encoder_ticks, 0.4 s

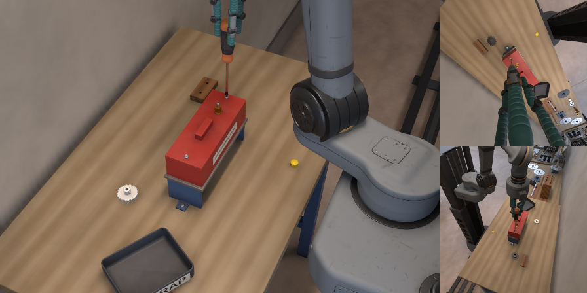R joints 17 16 7 99 -26 88 25, 467 -209 316, 1 0 -100, -99 -11 -1, 31. Torso joints 803. Base. Camera 70 694 1059, 28 -61 -74, -91 -42 0
2239,2229,2126,3173,1757,3050,2336,31,803,0,0,2048

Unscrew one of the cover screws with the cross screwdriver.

2143,2370,2140,3156,1755,3053,2915,20,803,0,0,2048
